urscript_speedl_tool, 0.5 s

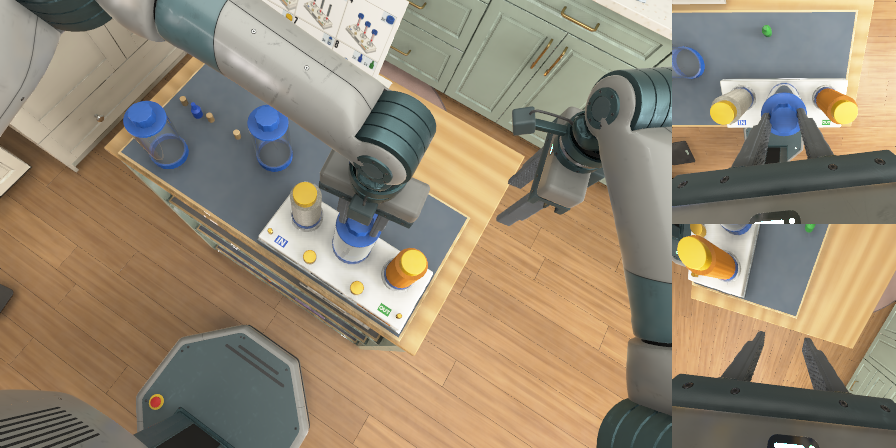R 321 575 231, 0 100 0, 40 0 92, 62. L 70 585 192, 0 100 0, 91 0 -42, 43. Base. Camera 785, 5 95 30, 100 -5 0

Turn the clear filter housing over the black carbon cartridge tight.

speedl(in_tool([0.000, 0.000, 0.000, 0.00, 0.00, 0.00]), a=5) # right
rq_move(132) # right
speedl(in_tool([0.000, -0.001, 0.001, -0.01, 0.00, 1.95]), a=5) # left
rq_move(190) # left
set_base([0.000, 0.000, 0.000])
